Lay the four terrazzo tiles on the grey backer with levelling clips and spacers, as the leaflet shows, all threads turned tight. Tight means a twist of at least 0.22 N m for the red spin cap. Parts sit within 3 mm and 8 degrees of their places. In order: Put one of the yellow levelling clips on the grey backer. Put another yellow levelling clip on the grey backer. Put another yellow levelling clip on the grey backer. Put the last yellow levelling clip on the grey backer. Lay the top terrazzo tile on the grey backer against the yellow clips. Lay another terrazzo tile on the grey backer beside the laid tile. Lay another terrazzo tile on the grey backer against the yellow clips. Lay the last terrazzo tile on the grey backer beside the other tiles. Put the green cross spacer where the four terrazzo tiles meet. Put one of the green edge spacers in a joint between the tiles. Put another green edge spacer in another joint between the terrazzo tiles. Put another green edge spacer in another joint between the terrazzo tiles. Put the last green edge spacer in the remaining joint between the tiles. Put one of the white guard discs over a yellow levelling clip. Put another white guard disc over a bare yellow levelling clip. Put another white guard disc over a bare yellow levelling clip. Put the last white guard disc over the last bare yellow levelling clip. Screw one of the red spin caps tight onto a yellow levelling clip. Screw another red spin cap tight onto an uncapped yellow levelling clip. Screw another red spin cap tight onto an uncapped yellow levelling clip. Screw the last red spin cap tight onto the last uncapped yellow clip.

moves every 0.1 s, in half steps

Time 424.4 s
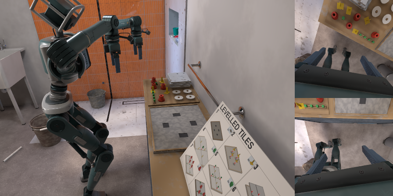C527 R458584497499600500530501405110e423545432 L480596583500600500530500405110e430553638

hold
hold
L500500496496498500500
L497500490492496501500
L495502482486492501500e497504510
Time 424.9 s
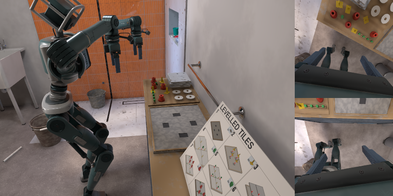C527 R458584497499600500530501405110e423545432 L480596582500600496532496405110e430553638

L494500474478490501500e493500514
L492498466472486504500e493502516
L489492461466482506500e491504521
L487488455460476509500e490506525
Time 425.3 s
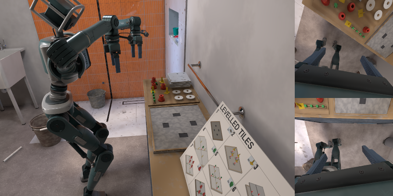C527 R458584497499600500530501405110e423545432 L478595574498597475543478413110e429554642

L487480451455472511500e488510529
L486470447451468515500e486512531
L488458445445464520500e482508533
L490446447441460524500e480508535
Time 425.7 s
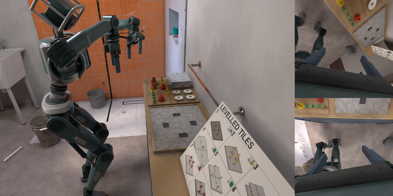C527 R458585497499600500530501405110e423545432 L476588563498581441566457439110e426555648

L493432452438456530500e478512537
L497418460434454538500e475514540
L506408474431452545500e473514540
L515400489429448553500e469516542
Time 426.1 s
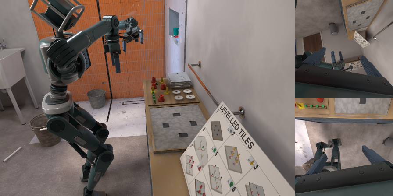C527 R458585497499600500530501405110e423545432 L476570556506545411592463488110e421558656

L527396508426446559500e467516542
L536396528424446565500e465518542
L547404549423446571500e461518543
L555418571419448577500e459518541
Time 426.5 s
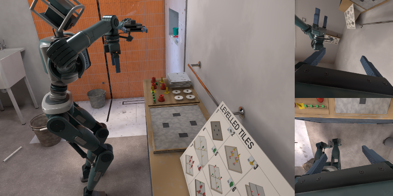C527 R458584497499600500530501405110e423545432 L484549563533502406593518533110e413561665

L562436592419448579500
L563460610419448583500
L560486624417448586500
L553518633415448586500
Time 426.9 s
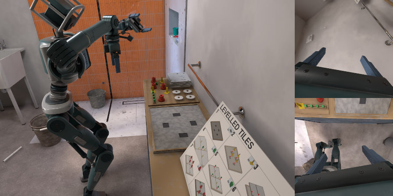C527 R458584497499600500530501405110e423545432 L497543587571484431547583529110e403564673

L543546637417448586500
L525574637419448585500e448518529
L504596628423448583500e450518525
L484616619427446583500e449518523
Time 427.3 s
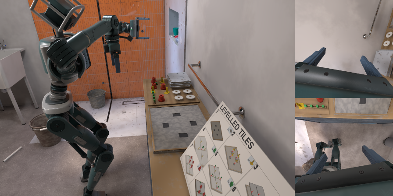C527 R458585497499600500530501405110e423545432 L500560615594507468486597480110e392568679

L461626607433446581500
L438632592439446580500
L417634578445448578500
L402626561451448573500
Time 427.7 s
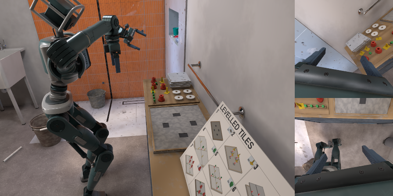C527 R458584497499600500530501405110e423545432 L486587633585551491457560432110e381570683

L389618549457448571500
L378606536464452568500
L373592526472456564500
L375574518478460560500
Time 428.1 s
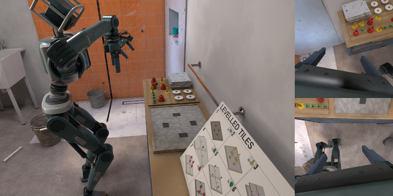C527 R458584497499600500530501405110e423545432 L460608640554584500467521408110e371572685

L379558514484464555500
L384546510487468551500
L394534505491472547500
L408524502493478541500
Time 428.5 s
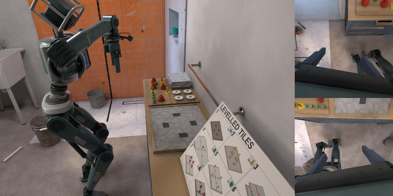C527 R458584497499600500530501405110e423545432 L436617642521598500485504401110e364573686

L422518501496482534500
L434512502498486528500
L448508501499488522500
L464504500499492516500
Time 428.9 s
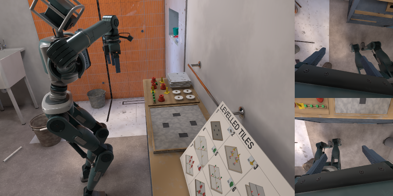C527 R458584497499600500530501405110e423545432 L423619642503600500495500400110e361573686

L480502499499496510500
L492500501
hold
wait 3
R498502504502500500500
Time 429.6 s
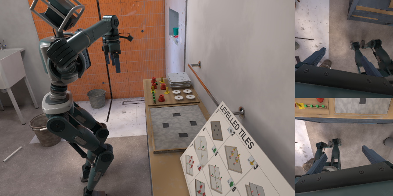C527 R458584497499600500530501405110e423545432 L421619642500600500496500400110e360574686

R497504510506502502500
R493504518512504505500e496504496
R490506527518508507500e494504496
R486506535523510509500e494508494
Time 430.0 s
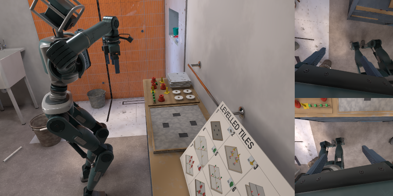C527 R456585501496600508527509404110e422546432 L421619642500600500496500400110e360574686

R483504545529514512500e493512492
R481500553535520516500e491514491
R482492561539526519500e493516490
R482482567544532523500e491518489
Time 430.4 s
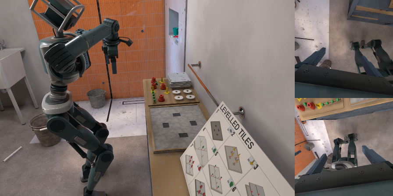C527 R453585511489594533511534406110e421548430 L421619642500600500496500400110e360574686

R485472573548538531500e491522489
R487458575553544537500e489524489
R495446574555546544500e491528487
R503432570557548550500e493528488
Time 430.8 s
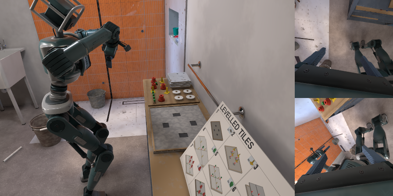C527 R450577527484572568471562427110e419552428 L421619642500600500496500400110e360574686

R514422565560552558500e493532488
R528412554560552566500e495532490
R543408541561552576500e499534492
R560408526562552584500e499534492
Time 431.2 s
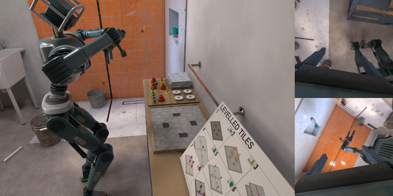C527 R456560538492529595422557476110e418558426 L421619642500600500496500400110e360574686

R575414511562550590500
R590428496562548596500
R603448483561546602500
R608474471559542606500
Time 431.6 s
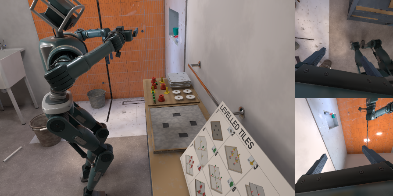C527 R474545538523489597403492522110e418565425 L421619642500600500496500400110e360574686

R612504463557540610500
R610534461556538613500
R600560461552538615500
R586580462552538615500
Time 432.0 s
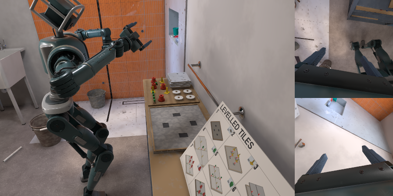C527 R496551530561488579451417526110e422572425 L421619642500600500496500400110e360574686

R570596463552538617500
R550610467552538615500
R528620472545540611500e525516508
R505626478537542608500
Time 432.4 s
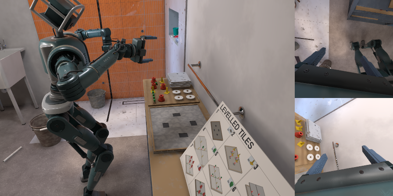C527 R506571523577517561523403498110e426576427 L421619642500600500496500400110e360573686

R481624481531542602500
R463620482522542597500
R449610481514542589500e527512512
R437598480505540582500e525494510
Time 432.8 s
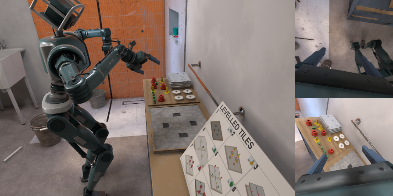C527 R499599519563564543577450461110e432580430 L421619642500600500495500400110e360573686

R428584479499540576500
R424570475492538569500
R424558473488536561500
R428544471485532551500e516488507
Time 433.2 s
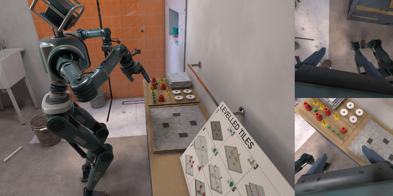C527 R485612514538588528579484441110e436580432 L421619642500600500496500400110e360573686

R434532470483528545500
R442522470482524537500
R448516473482522533500
R456510475484518525500
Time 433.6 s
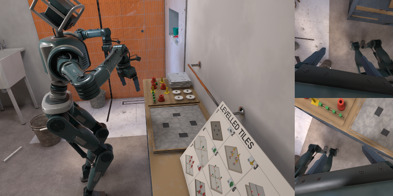C527 R470618508511599509567499426110e439578433 L421619642500600500496500400110e360573686

R467506480485514519500
R475504486489508515500
R483502491493506511500
R492500495
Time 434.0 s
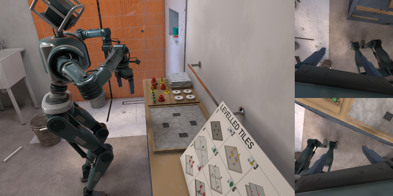C527 R465619504500600501561500421110e440579435 L421619642500600500496500400110e360573686

Re498474498
Re498474498
Re498474498
Re498474498
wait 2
B503500500
B513498500
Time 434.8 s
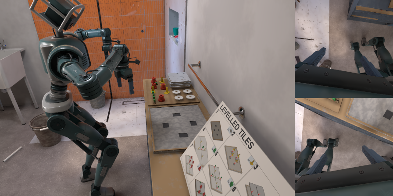C527 R464619504500600500561500421110e440579435 L421619642500600500496500400110e360573686

B529496500
B544494501
B553493501
B557492501
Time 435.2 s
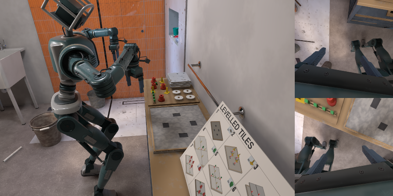C527 R477619506500600500561500421110e456579437 L434619645500600500496500400110e376573688

B555492500
B549494500
B537495500
B521497501
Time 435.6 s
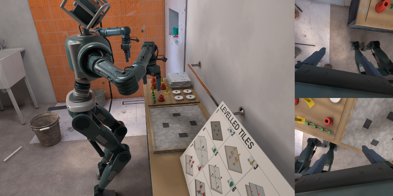C527 R502619511500600500561500421110e477579441 L458619649500600500496500400110e396573692

hold
hold
hold
hold
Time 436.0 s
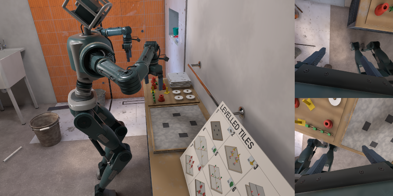C527 R502619511500600500561500421110e479579441 L458619649500600500496500400110e398573692

hold
hold
hold
R501506518500506500460
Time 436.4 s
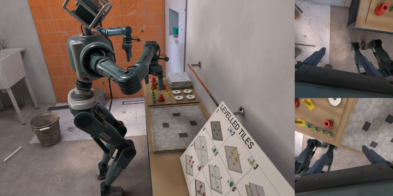C527 R503619511500600500561500421110e479579441 L459619649500600500496500400110e398573692

R500512540500512500460
R500522570500518502460
R502528592500524502460
R501532606502528502460
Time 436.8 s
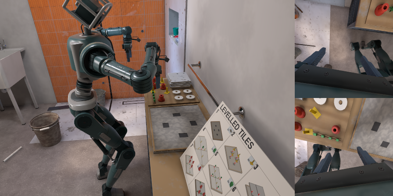C527 R503624527500600500549500413076e491583452 L459619649500600500496500400110e398573692

R501532610502530502460
R501532610502532502460
R501534612500532500463
R503534612500532500500
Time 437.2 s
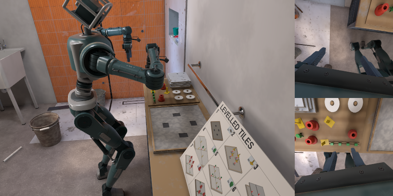C527 R503630547500600500530500405044e504590474 L459619649500600500496500400110e398573692

R503534610502530500500e533518606
R502530600502528502500
R501526586502524502500
R502524562502518500500
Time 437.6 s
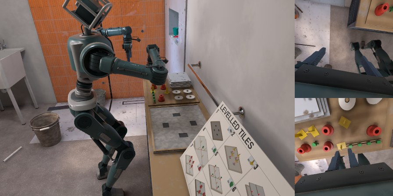C527 R504637570499600500509500400025e510594495 L459619649500600500496500400110e398574692

R502522536502510500500
R501516514
R500510504
R500506500
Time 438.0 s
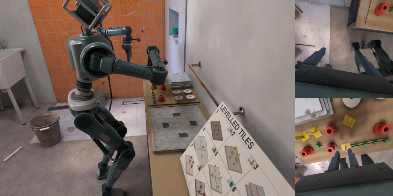C527 R504640573500600500506500400025e510596499 L459619649500600500496500400110e398574692

hold
hold
hold
hold
R496508494500490498500
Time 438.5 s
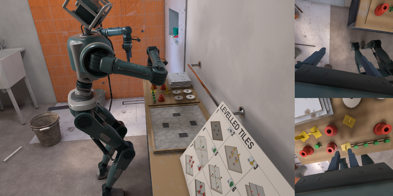C527 R504641573500600500506500400025e509596499 L459619649500600500496500400110e398574692

R489520489498480498500
R489532489498484500500
R494538492
R500538498
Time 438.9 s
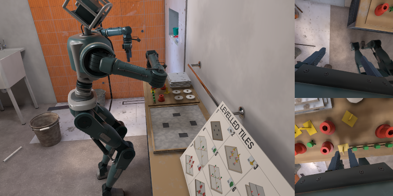C527 R502647571500600500516500401025e509599497 L459619649500600500496500400110e398574692

R500532500
R500520500
R500510500
R500504500
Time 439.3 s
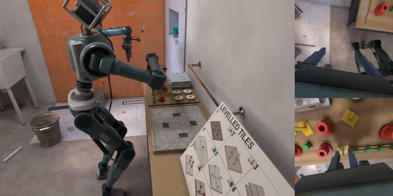C527 R502651571500600500516500401025e508601496 L459619649500600500496500400110e398574692

hold
R500500500500498500474
hold
hold
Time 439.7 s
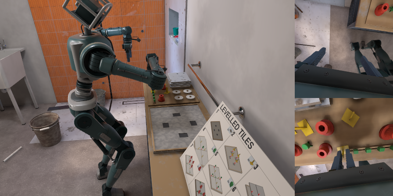C527 R502651571500600500517500401008e508601496 L459619649500600500496500400110e398574692

hold
hold
hold
R500498498
